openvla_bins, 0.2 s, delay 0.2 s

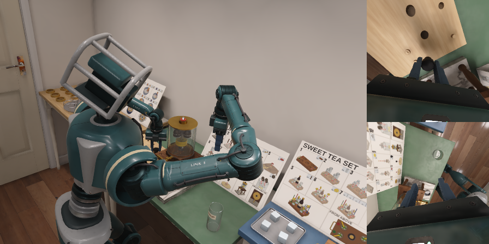R 138 85 1044, -7 89 46, -28 42 -86, 52. L -150 152 1475, -6 89 46, 100 7 0, 30. Base. Camera 907, 7 -89 -45

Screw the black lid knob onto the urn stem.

128 128 128 128 128 128 121 133 95 110 128 128 128 0 128 128 128
